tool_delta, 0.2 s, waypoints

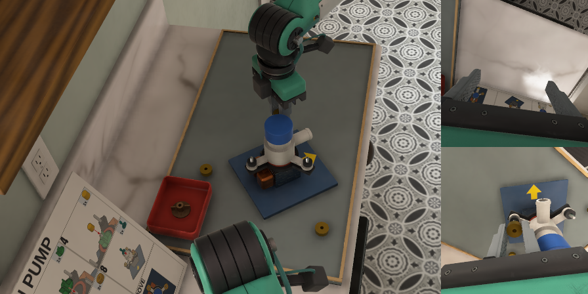R 27 849 744, 1 100 0, 48 -1 -88, 25. L -46 770 287, 0 100 0, -11 0 -99, 110. Base. Camera 980, -8 78 62, 99 10 0

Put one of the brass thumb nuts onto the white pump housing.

R500499503500500499475 L500500500500500500500 B500500500
